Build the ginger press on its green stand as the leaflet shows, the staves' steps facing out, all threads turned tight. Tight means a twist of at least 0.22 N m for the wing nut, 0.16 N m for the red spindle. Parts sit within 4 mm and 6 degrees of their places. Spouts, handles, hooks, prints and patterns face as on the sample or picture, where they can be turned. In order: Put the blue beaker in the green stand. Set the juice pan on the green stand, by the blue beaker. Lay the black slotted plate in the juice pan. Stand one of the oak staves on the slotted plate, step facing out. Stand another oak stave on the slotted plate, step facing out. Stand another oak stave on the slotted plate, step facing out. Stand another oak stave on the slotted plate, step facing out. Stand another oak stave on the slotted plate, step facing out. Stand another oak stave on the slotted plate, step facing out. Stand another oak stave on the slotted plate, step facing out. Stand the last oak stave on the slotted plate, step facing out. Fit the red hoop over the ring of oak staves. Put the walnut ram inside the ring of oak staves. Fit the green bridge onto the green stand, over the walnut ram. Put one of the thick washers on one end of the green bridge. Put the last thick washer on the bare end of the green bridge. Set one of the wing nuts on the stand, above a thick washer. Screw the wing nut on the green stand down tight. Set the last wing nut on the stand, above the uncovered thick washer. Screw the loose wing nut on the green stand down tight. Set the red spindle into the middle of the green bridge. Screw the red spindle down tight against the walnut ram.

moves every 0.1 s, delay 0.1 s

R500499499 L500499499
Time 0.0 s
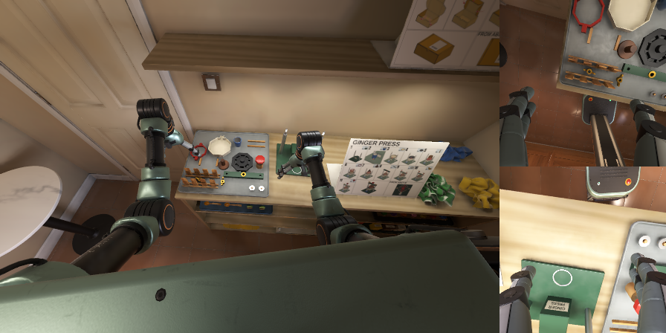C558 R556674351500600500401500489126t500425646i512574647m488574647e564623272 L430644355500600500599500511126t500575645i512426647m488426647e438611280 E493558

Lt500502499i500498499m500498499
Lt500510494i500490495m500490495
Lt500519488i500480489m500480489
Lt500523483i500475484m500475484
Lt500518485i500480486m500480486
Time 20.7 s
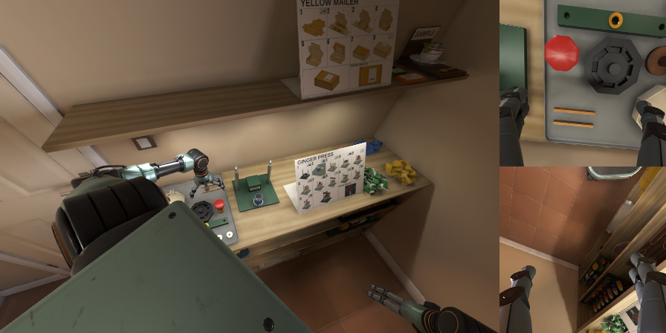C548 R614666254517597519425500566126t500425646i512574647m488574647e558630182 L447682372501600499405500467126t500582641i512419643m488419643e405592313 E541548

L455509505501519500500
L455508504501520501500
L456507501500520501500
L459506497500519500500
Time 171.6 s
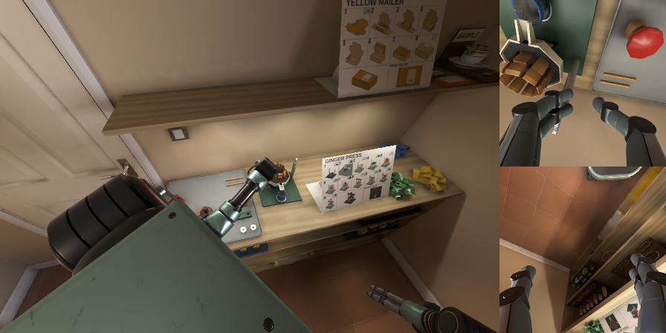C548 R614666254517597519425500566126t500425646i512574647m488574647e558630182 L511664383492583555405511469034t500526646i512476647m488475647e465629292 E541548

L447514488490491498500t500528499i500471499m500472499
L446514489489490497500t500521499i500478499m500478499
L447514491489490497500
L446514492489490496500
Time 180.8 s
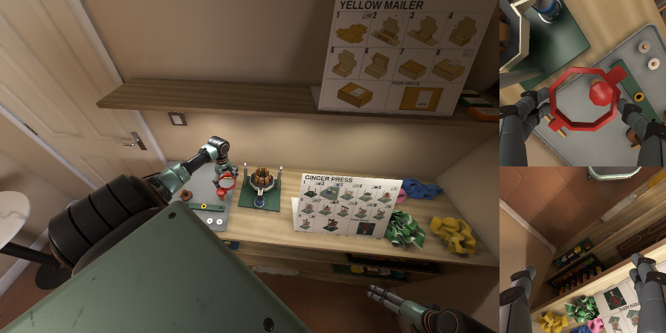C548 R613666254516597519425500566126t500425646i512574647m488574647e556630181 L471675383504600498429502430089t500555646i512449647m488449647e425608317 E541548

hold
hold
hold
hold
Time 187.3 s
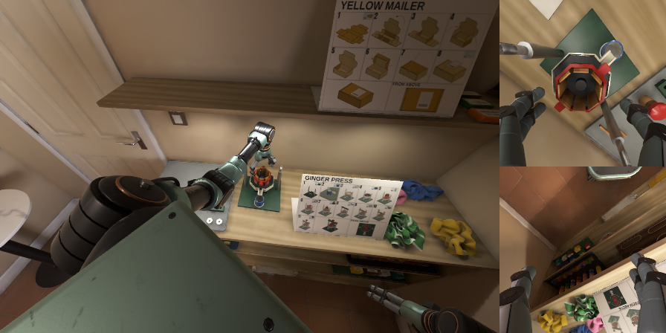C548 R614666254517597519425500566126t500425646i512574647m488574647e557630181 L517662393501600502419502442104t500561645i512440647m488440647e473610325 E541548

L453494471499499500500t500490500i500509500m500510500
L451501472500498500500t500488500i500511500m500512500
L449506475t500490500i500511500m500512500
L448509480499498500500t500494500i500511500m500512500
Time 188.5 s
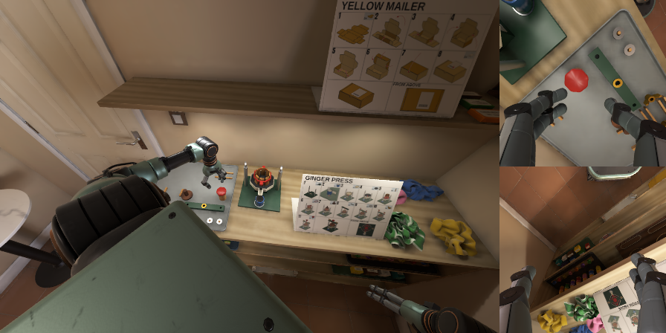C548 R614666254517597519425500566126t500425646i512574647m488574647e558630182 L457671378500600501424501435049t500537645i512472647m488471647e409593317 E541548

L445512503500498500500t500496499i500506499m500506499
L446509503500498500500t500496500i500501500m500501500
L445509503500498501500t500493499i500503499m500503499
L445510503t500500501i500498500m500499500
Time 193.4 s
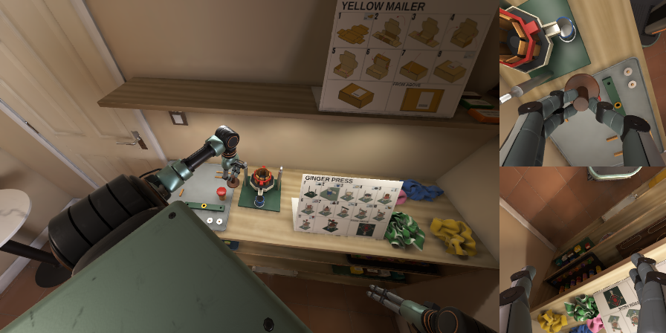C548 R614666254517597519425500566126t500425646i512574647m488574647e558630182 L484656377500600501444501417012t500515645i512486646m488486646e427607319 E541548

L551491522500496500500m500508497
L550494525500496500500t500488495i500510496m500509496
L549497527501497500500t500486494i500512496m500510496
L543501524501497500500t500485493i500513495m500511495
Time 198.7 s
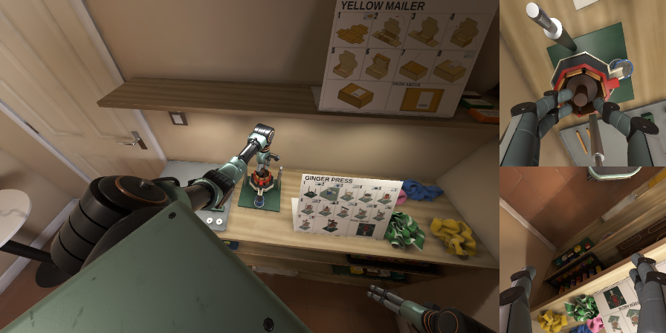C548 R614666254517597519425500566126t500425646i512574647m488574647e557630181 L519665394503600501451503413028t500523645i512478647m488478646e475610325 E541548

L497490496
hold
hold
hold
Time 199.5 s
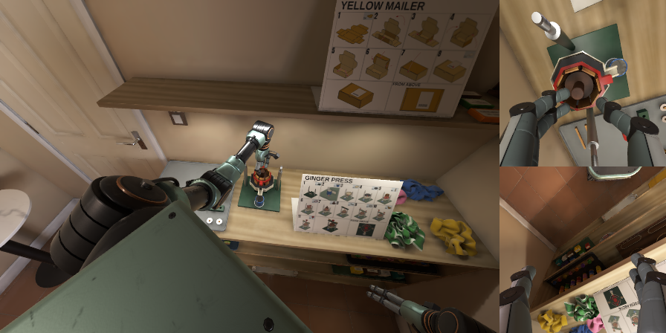C548 R614666254517597519425500566126t500425646i512574647m488574647e557630181 L517661393503600501451503413043t500531648i512470649m488471649e473610325 E541548

Lt500538496i500465497m500462496
Li500476495m500476495
Lt500512496
Li500494498
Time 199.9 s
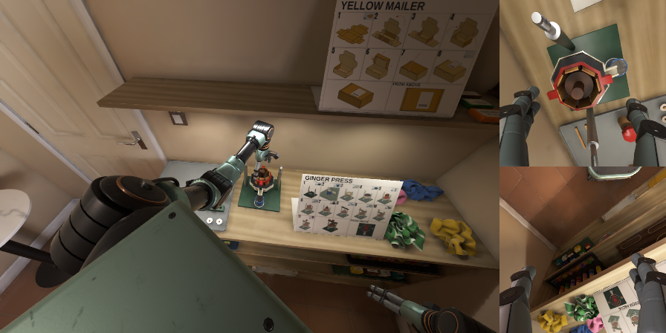C548 R614666254517597519425500566126t500425646i512574647m488574647e557630181 L518661393503600501451503413125t500572646i512430648m488429647e473610325 E541548

hold
hold
L498493494
L496487487500499500500t500495500i500504500m500504500
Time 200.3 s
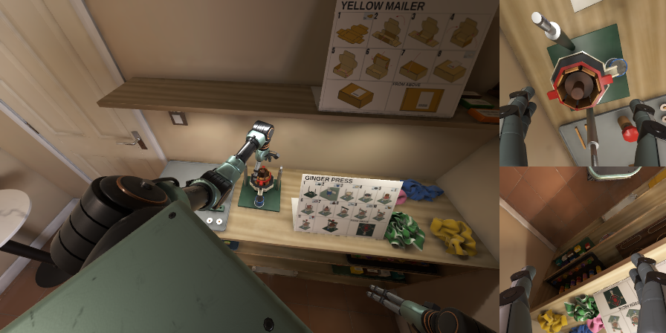C548 R614666254517597519425500566126t500425646i512574647m488574647e557630181 L518661393503600501451503413126t500575645i512426647m488427647e473610325 E541548

L489483478t500487500i500512500m500512500
L482484470i500512500m500512500
L471494466499499500500t500490500i500511500m500511500
L462506467499498500500t500493500i500511500m500511500
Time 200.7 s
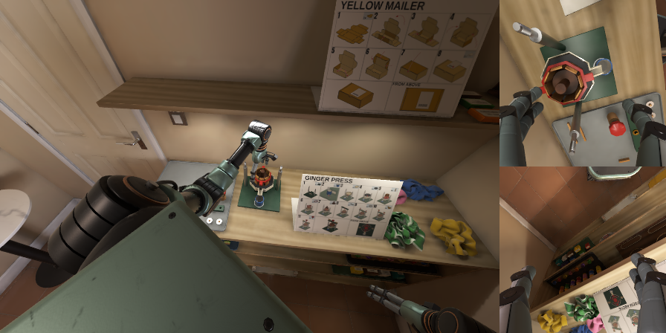C548 R614666254517597519425500566126t500425646i512574647m488574647e557630181 L512655384503600502452503412108t500563646i512438647m488438647e466615321 E541548

L455516470499497500500t500494500i500511500m500511500
L453520474499496500500t500495500i500511500m500511500
L450521478499493501500t500494500i500511499m500511498
L450519481499491501500t500493500i500511495m500512494
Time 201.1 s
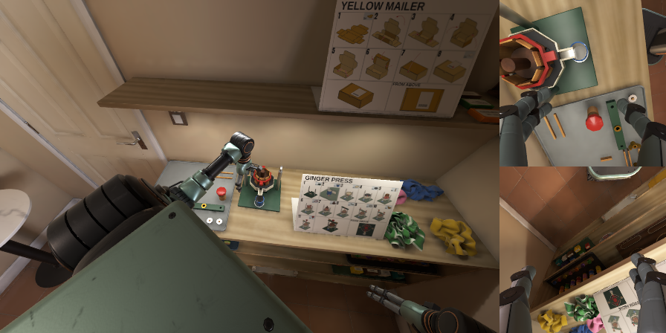C548 R614666254517597519425500566126t500425646i512574647m488574647e558630182 L495662372503600501457502410089t500556646i512450647m488450647e443617314 E541548

L448518484500490501500t500492500i500512490m500512489
L449518487500490500500t500491499i500512485m500512486
L448521489499490500500t500491495i500504493m500504493
L449524491499490500500t500491492i500503493m500503494
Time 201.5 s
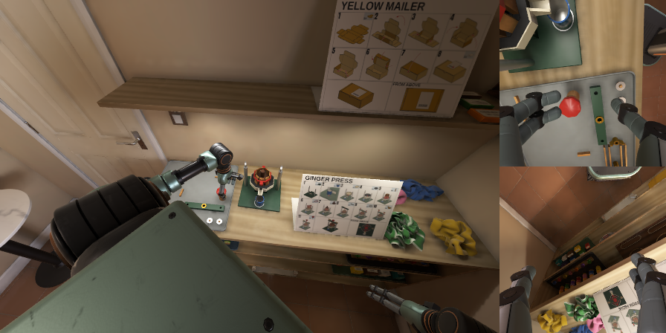C548 R614666254517597519425500566126t500425646i512574647m488574647e558630182 L473670366501600501470502405063t500547645i512466635m488467635e418607311 E541548

L449527493499491501500t500491489i500501497
L450529495500492501500
L453532496500492501500t500497494
L459535496500493500500t500498495
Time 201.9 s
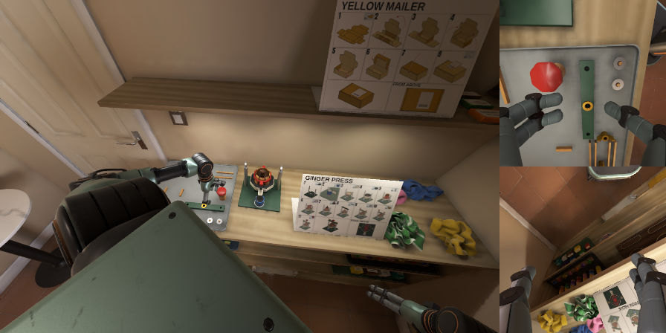C548 R614666254517597519425500566126t500425646i512574647m488574647e558630182 L453682364500600500482500402051t500536634i512468631m488468631e404593310 E541548

L468537496500495500500t500497498i500501499m500501499
L479535497500497500500t500497502i500504499m500504499
L489528497t500499499i500500499m500499500
L497519498i500499500m500499500
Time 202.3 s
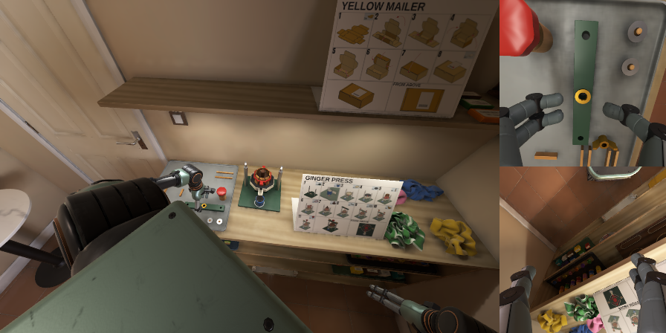C548 R614666254517597519425500566126t500425646i512574647m488574647e558630182 L441697363501600500489500401047t500533633i512470630m488470630e404597305 E541548

L500509499t500500497
hold
L500499499
hold
L500500499
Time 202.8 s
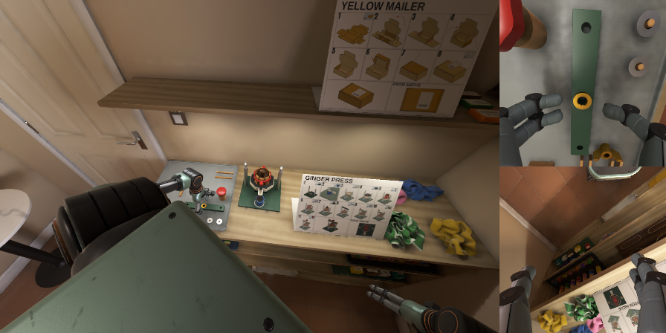C548 R614666254517597519425500566126t500425646i512574647m488574647e558630182 L440701363500600500489500401048t500533630i512468630m488468630e407602303 E541548

L500506499
L500512499t500497500i500504500m500504500
L500515499t500496500i500505500m500505500
L500514499
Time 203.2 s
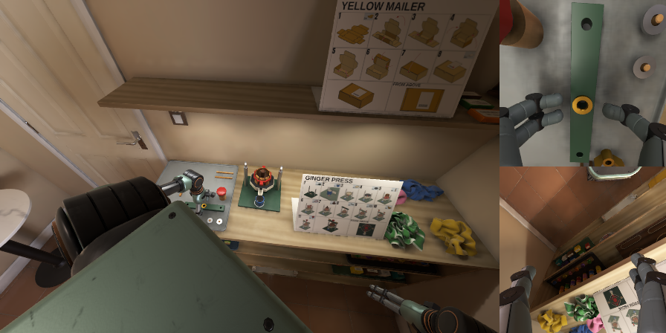C548 R614666254517597519425500566126t500425646i512574647m488574647e558630182 L440705363500600500489500401045t500532630i512469630m488469630e409605303 E541548

L500509498t500494500i500505500m500505500
Lt500495500i500505500m500505500
Li500505500m500505500
Lt500497499i500505500m500505500
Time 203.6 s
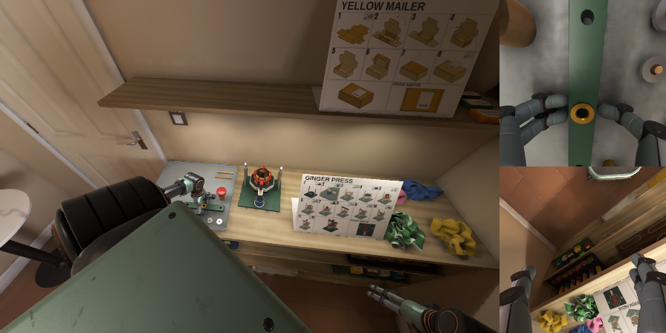C548 R614666254517597519425500566126t500425646i512574647m488574647e558630182 L440708363500600500489500401034t500526630i512475630m488475630e412608302 E541548

Li500505500m500505500
Lt500497500i500499500m500499500
Lt500499499i500502499m500502499
Lt500493496i500506497m500506497
L500498499t500488493i500512494m500512494
L500491499t500487493i500513494m500513494
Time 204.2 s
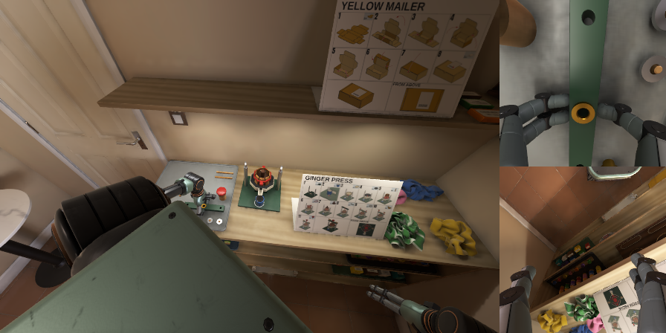C548 R614666254517597519425500566126t500425646i512574647m488574647e558630182 L440708363500600500489500401029t500524629i512478630m488478630e412608302 E541548

L501482500t500485493i500513495m500513495
L504472500
L509464499
L521461500
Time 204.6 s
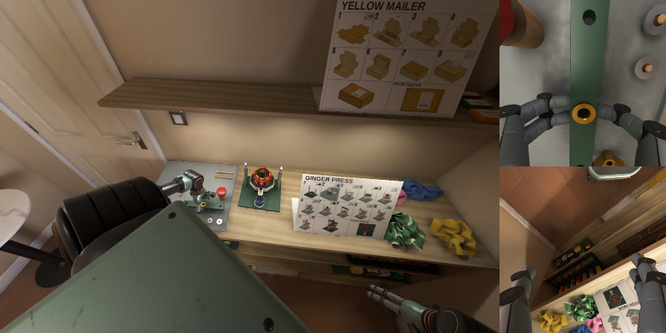C548 R614666254517597519425500566126t500425646i512574647m488574647e558630182 L441703363500600500489500401026t500523629i512480630m488480630e408604303 E541548

L533461502i500513494
L543467504
L549470506
L550472507500501500500
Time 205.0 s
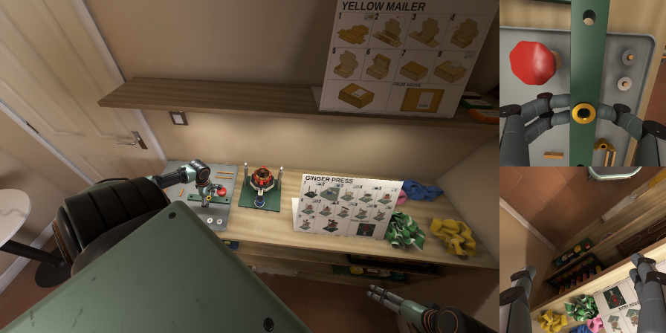C548 R614666254517597519425500566126t500425646i512574647m488574647e558630182 L453688365500600500489500401026t500523629i512480630m488480630e407599307 E541548

L549471509
L546470510
L546469510
L544468511500501500500
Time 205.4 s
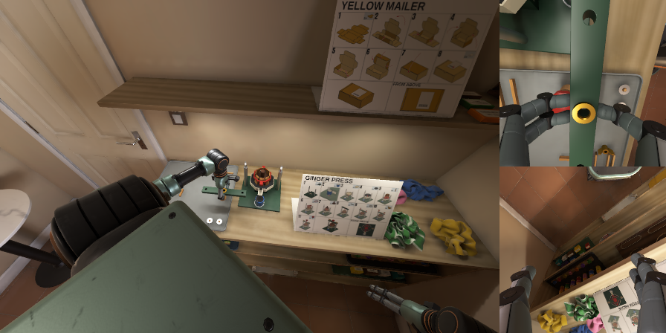C548 R614666254517597519425500566126t500425646i512574647m488574647e558630182 L473677369500600500488500401026t500523629i512480630m488480630e420610309 E541548

L544467512
L545467514500501500500
L544468514
L544469517501501500500
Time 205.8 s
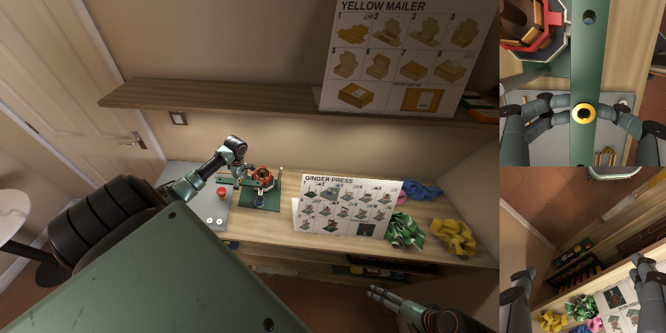C548 R614666254517597519425500566126t500425646i512574647m488574647e558630182 L491665374500600500487500401026t500523629i512480630m488480630e439616314 E541548

L542472520501501500500
L539478524
L536484528500501500500
L528493528500502500500
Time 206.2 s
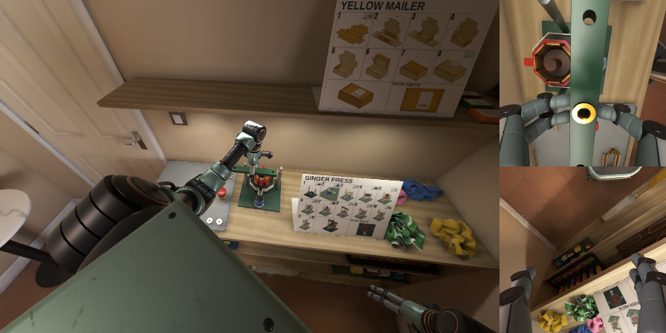C548 R614666254517597519425500566126t500425646i512574647m488574647e557630182 L509654383500600500486500401026t500523629i512480630m488480630e462615321 E541548

L522498526
L513504518
L507505510
L501503503
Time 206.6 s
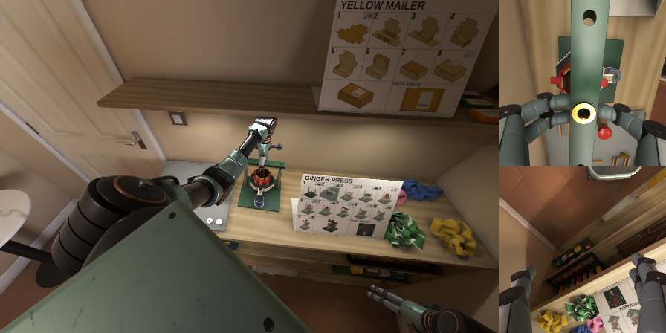C548 R614666254517597519425500566126t500425646i512574647m488574647e557630181 L518653394500600499484499401026t500523629i512480630m488480630e476607327 E541548

L500499500
L499498499501500500500
hold
hold
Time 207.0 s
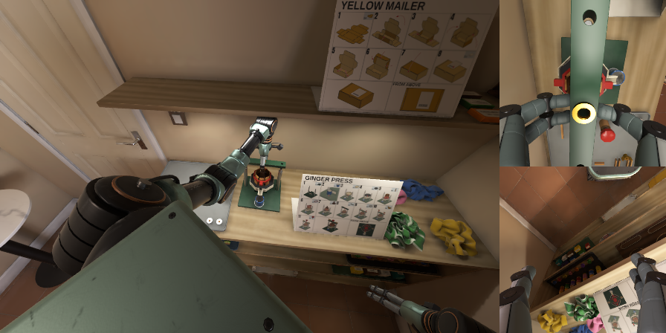C548 R614666254517597519425500566126t500425646i512574647m488574647e557630181 L519655395500600500484500401026t500523629i512480630m488480630e477607328 E541548

L500501498
L499503499
L499504499
L499503499
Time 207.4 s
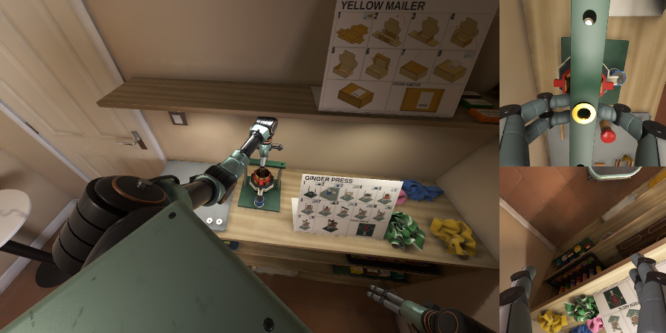C548 R614666254517597519425500566126t500425646i512574647m488574647e557630181 L519656395500600500484500401026t500523629i512480630m488480630e477607328 E541548

L500503498
L500504498
L500504499
L499504499
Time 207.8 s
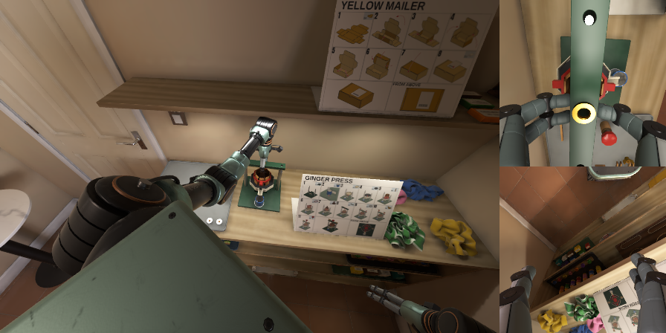C548 R614666254517597519425500566126t500425646i512574647m488574647e557630181 L519658395500600500484500401026t500523629i512480630m488480630e477607327 E541548

L499503499
L499503498
L499504498
L499504499
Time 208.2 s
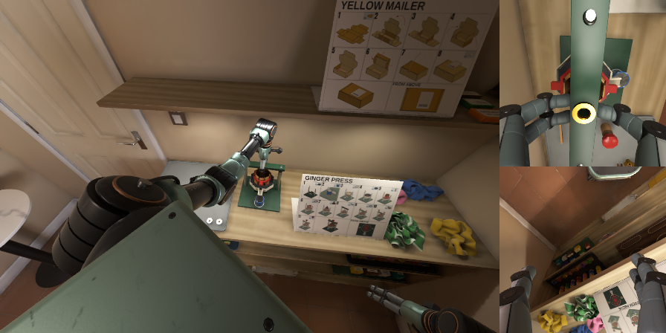C548 R614666254517597519425500566126t500425646i512574647m488574647e557630181 L519661395500600500484500401026t500523629i512480630m488480630e477607327 E541548

L500504499
L500503499
L500503498
L499503499
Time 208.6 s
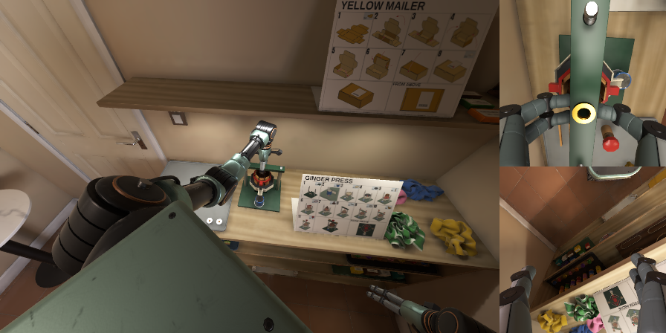C548 R614666254517597519425500566126t500425646i512574647m488574647e557630181 L519663395500600500484500401026t500523629i512480630m488480630e477608327 E541548

L499502498
hold
hold
L499500499t500488494i500510496m500510496
